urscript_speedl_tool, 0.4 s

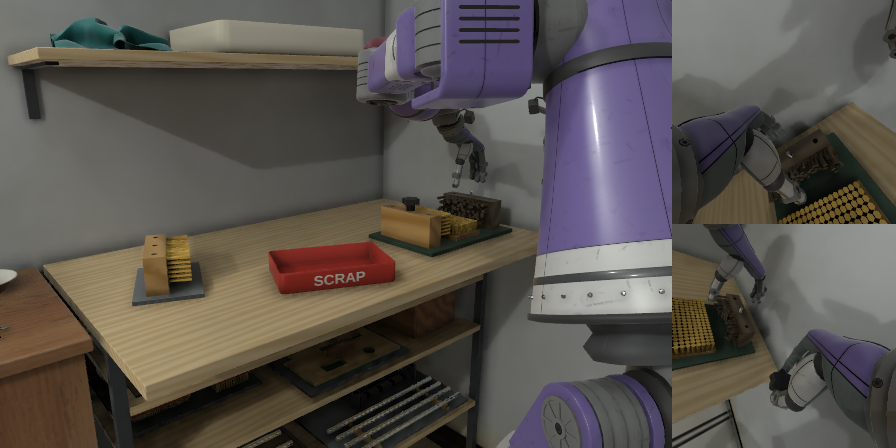R 462 201 1110, 0 100 1, 20 -1 98, 18, tips 16 23 124, 15 68 125, 7 44 63, -10 42 56. L 326 230 1278, 0 100 -1, -76 0 -65, 88, tips 15 4 124, 21 -98 125, 4 -98 125, -12 -99 122. Base. Camera 1158, 0 26 97, 100 1 0

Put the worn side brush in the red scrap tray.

speedl(in_tool([-0.001, -0.002, -0.001, 0.00, 0.00, 0.00]), a=5) # right
rq_move(248) # right
set_thumb([0.000, 0.000, 0.000]) # right
set_index([0.000, 0.000, 0.000]) # right
set_middle([0.000, 0.000, 0.000]) # right
set_ring([0.000, 0.000, 0.000]) # right
speedl(in_tool([0.003, -0.016, 0.006, 0.00, 0.00, 0.04]), a=5) # left
rq_move(22) # left
set_thumb([0.000, 0.000, 0.000]) # left
set_index([0.000, 0.000, 0.000]) # left
set_middle([0.000, 0.000, 0.000]) # left
set_ring([0.000, 0.000, 0.000]) # left
set_base([0.000, 0.000, 0.000])
